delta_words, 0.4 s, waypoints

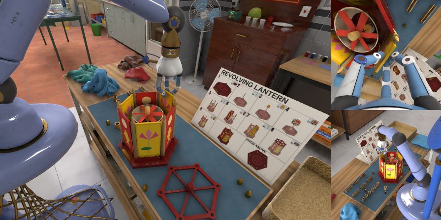R 20 358 555, -2 100 -1, 80 2 60, 1, tips 0 -12 146, 6 4 144, -5 4 145. Base. Camera 1396, 2 62 79, 100 -4 0

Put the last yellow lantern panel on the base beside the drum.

R down 11 tipaway 0 open 14t500521488i478486483m522485481 B500500500
